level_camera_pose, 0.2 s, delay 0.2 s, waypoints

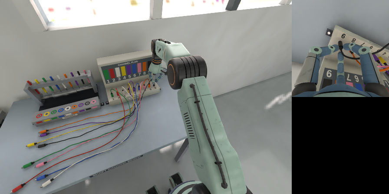R 61 539 663, -4 100 0, -96 -4 -27, 14, tips 0 -13 143, 14 9 145, -13 9 145. Base. Camera 631, 0 73 69, 100 0 0
R515635416496600500404496473014t500500500i500500500m500500500 B500500500

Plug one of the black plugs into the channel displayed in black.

R515634416497600501404498473016t500499503i498499501m501498502
